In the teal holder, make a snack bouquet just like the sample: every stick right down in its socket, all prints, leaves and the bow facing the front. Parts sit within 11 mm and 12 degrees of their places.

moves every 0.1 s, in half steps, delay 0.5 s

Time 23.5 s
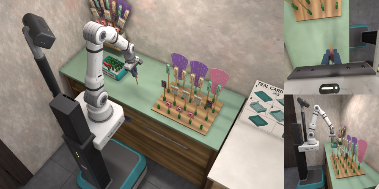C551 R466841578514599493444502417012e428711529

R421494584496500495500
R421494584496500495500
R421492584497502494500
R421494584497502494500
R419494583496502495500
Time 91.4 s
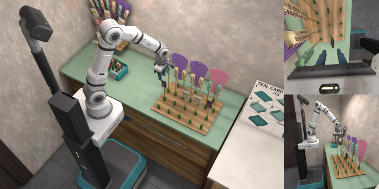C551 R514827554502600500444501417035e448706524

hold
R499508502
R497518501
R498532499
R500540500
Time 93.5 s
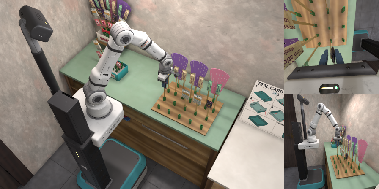C551 R517842552500600501444501417018e461713527

hold
R500500500
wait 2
R500484500
R500468500
R498452499
R498448499
R495452504
R486458513
R466464531499500497500
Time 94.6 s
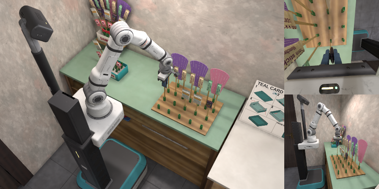C551 R517840552500600500444500417014e460712527

R445468547
R430474561498500496500
R420482569498502496500
R416486573498502496500
R413488574
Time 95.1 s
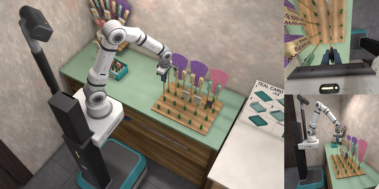C551 R515828553501600500444501417014e452708524

R413490574499500497500
R415490575499502497500
R415490575499502497500
R413490574498502499500
R414492572498500496500
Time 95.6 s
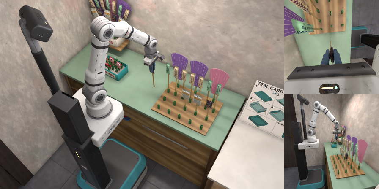C551 R495822570505600498443501418014e439703526

R415492575498500496500
R415490575499502497500
R415490575498502499500
R415490575498502499500
R415492575498502496500
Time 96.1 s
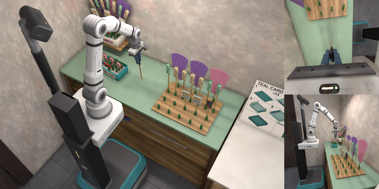C551 R472820589508600496442501418014e429702530

R413490574
R411490573498500499500
R413490574498502499500
R413494574498502496500
R411496573498502496500
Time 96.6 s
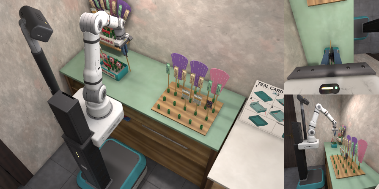C551 R450817609511599494441502419014e423704539

R411500569497502498500
R418510566
R429520558498502499500
R447522543498502499500
R466518527
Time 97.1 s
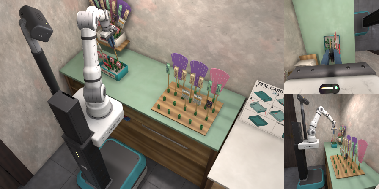C551 R427815628515599491440502420014e416709551

R484510512500500500500
hold
hold
hold
R500500500
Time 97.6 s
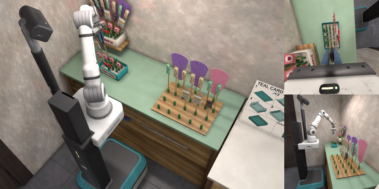C551 R408819642516598489439501421014e408718566

R501502503
R501506503
R502510501
R501512498
R502510497
R501510498
R503512499
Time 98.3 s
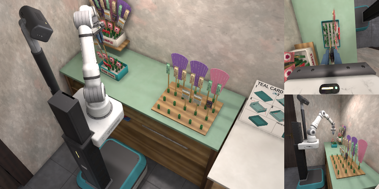C551 R407820643516598489439501421014e407719568

R503512499
R501512498
R502510497
R502510497
R503510499
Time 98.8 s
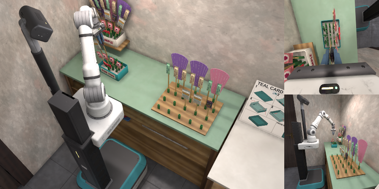C551 R408822643516598489439501421014e407720569

R503512499
R503512499
R501510498
R501510498
R501512498
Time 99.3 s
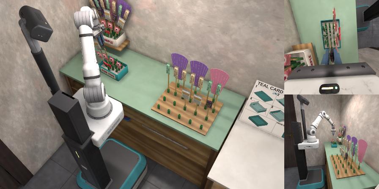C551 R408826643516598489439501421014e407721570

R503512499
R503510499
R501506498
R501506498
R501506498
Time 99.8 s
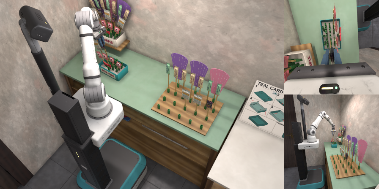C551 R409829642516598489439501421014e407721571

R501506498
R500500500
hold
hold
hold
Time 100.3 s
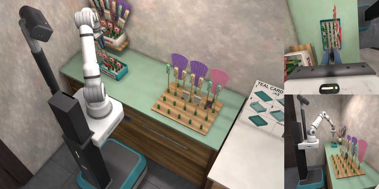C551 R409831642516598489439501421014e407722571

hold
hold
R500500500500500500515
hold
hold
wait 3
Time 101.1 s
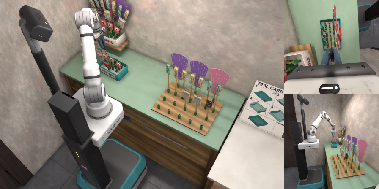C551 R409831642516598489439501421014e407722571

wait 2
R497484501
R496466502
R493450505
R493444505
R501450498
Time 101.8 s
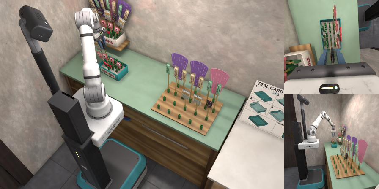C551 R409831642516598489439501421029e407722571

R516460484500500500505
R539470465
R559478446501500503500
R575488435501498503500
R585498429501498503500
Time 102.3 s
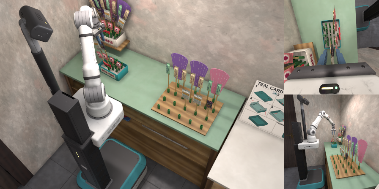C551 R408821643516598489439501421029e407720568

R589504427501498503500
R589504427502500504500
R587504426503500502500
R587506426502498501500
R587508426502498501500
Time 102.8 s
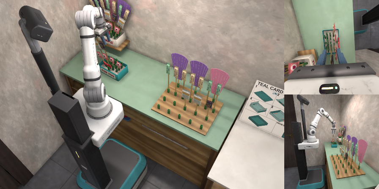C551 R421815631515598490440501420034e412712558

R589506427501500503500
R589506427501500503500
R588506429502498501500
R588506429502498501500
R589506427501498503500
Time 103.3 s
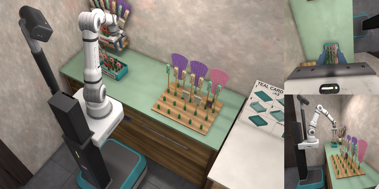C551 R445817612512599492441501420034e420705544

R589506427
R588506429502500501500
R588506429502498501500
R589506427501498503500
R591506428501500503500
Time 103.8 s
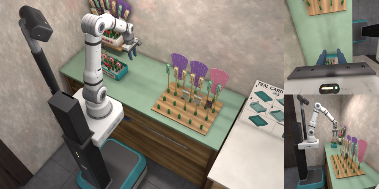C551 R468819593509599494441501419034e427703533

R591506428502500501500
R589506427502498501500
R590506430501498503500
R591506431501498503500
R593508432
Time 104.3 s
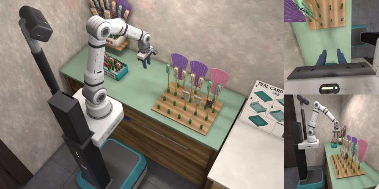C551 R491820574506600496442500418034e434702527

R592506429502500501500
R592506429501500503500
R593508432501498503500
R592510433501498503500
R587510437502498501500
